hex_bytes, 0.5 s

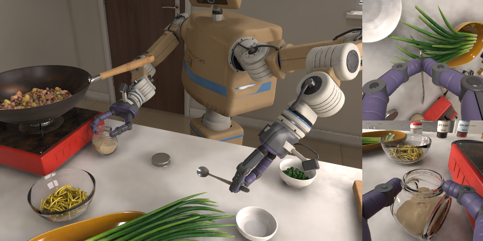R -220 446 747, -37 14 -92, -93 0 37, 44, tips 0 -30 146, 0 30 146. L 112 406 467, -63 74 -23, -51 -62 -60, 0, tips 0 7 146, 0 -6 146. Camera 514, 0 48 88, 100 0 0

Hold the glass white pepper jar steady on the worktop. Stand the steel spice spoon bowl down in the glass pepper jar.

800800800800800800C4D80080080080080080050A94285664F68CC2EFF4800800800800800800
